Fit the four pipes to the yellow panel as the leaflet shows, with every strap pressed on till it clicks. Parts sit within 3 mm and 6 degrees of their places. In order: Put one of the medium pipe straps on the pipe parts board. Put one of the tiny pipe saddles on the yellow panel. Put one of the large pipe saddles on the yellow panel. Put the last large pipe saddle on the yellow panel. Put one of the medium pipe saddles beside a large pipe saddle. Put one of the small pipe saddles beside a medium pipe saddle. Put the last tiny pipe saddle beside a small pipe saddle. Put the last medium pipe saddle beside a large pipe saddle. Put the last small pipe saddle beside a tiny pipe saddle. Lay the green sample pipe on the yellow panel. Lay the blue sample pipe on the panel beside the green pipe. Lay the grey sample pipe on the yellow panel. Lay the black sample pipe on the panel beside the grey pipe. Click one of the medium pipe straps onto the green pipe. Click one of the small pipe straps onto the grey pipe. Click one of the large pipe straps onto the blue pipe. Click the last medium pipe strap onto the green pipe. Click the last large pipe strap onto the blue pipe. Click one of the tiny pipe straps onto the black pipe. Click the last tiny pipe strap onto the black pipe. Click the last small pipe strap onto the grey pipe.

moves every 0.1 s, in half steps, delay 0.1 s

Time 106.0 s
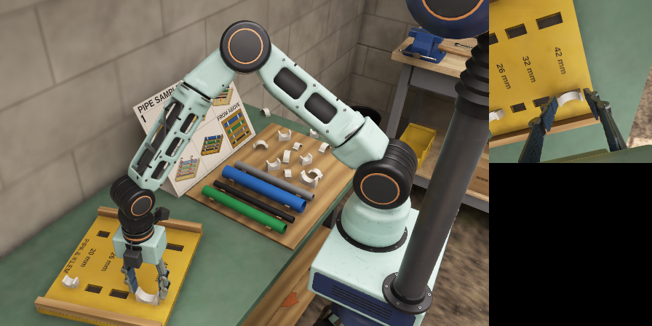C538 R448718416500600500598500479061e500589452

R555476579500506500500
R560488585500508500507
R564496588500508498500
R566498590500508498500
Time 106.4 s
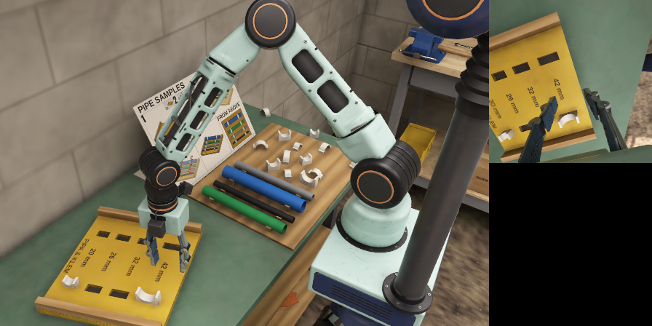C538 R460714433499600500596501473064e512580460

R568498589500508498500e560478543
R569498585500508498500
R571500585500508498500
R571500581500508500500
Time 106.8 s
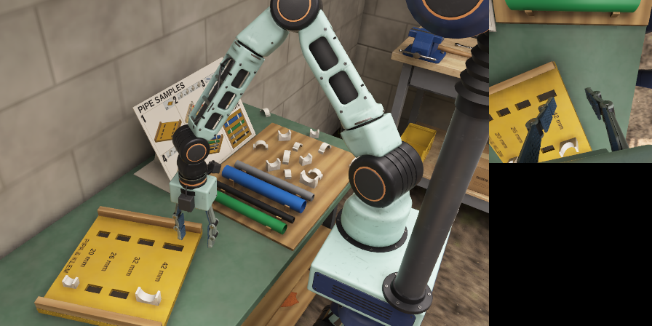C538 R474713453500600500595500468068e525575468

R571500581500508500500
R573500582500508498500
R574500580500508498500
R576500578500508498500
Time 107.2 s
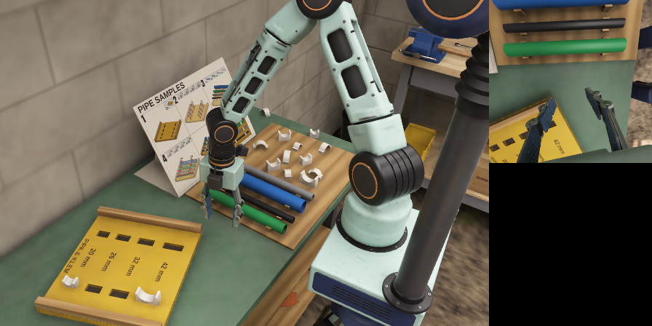C538 R490713471499600499592500462068e538571474

R576500578500508500500
R578500576500508500500
R579500574502508498500e564498517
R582500575502508498500
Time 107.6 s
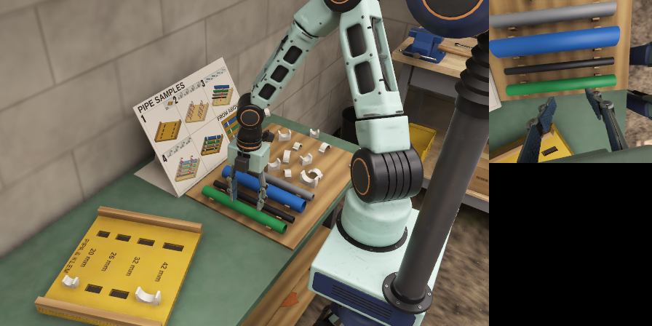C538 R506713488499600499590501456068e552570479

R581500573500508498500
R581500571500508500500
R583502569500508500500
R583502569500508498500
